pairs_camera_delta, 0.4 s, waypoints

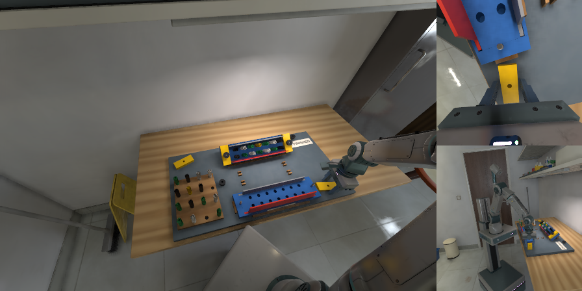R 465 170 686, 0 64 77, -2 -77 64, 48. Base. Head 40 50. Camera 671, 0 -64 -77

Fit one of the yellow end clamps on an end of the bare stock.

position x=+0 y=+0 z=+0 grip=-23 | base forward=+0 left=+0 turn_left=+0.0
